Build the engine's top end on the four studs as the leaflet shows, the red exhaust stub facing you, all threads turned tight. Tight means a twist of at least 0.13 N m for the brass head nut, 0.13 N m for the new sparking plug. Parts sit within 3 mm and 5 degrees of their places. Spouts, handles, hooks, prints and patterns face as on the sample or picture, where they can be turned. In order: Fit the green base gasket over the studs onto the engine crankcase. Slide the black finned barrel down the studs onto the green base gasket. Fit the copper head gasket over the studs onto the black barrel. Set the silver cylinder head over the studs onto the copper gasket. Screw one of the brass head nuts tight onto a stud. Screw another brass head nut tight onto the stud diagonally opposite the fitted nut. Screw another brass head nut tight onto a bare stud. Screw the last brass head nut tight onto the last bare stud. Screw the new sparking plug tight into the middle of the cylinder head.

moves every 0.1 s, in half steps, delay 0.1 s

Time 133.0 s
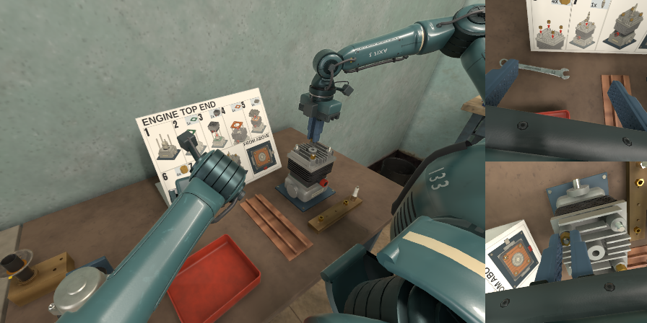C535 R552582402499600501545501411011e625510395 L475581346471570565592501540110e465549239

hold
hold
R500500502502498500510
R500500502502488500508
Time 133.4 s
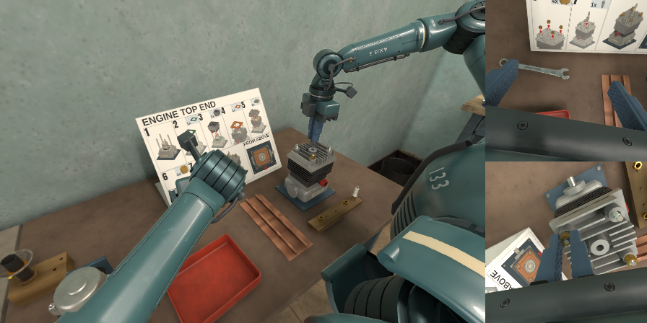C535 R552582402499600501535501406013e625509394 L475581346471570565592501540110e465549239

R500500500500452500500
R500500498499412498500
R500500500500392498500
R500500500500390500500
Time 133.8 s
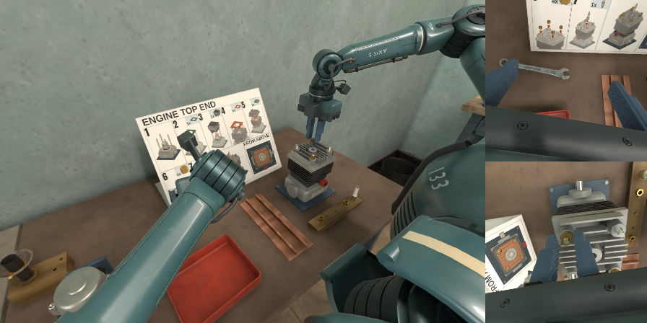C535 R552582402500600501577501437019e626513397 L475581346471570565592501540110e465549239

R500500500500390500500
R500502500500388500500
R500502500500388500500e503520511
R500500500500388500500
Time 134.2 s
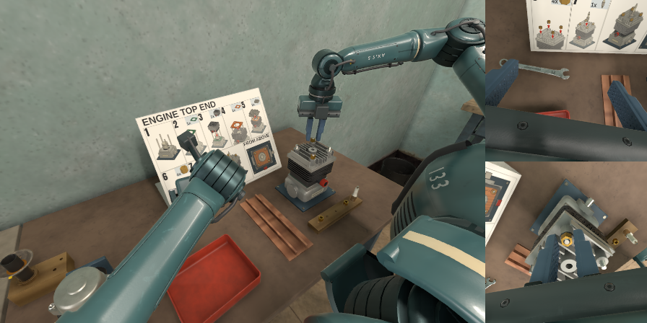C535 R552582402499600501599500512019e627518400 L475581346471570565592501540110e465549239

R500500500500388500500
R500500500500388500500
R502500500500390500500
R500500498500390500500e500514506
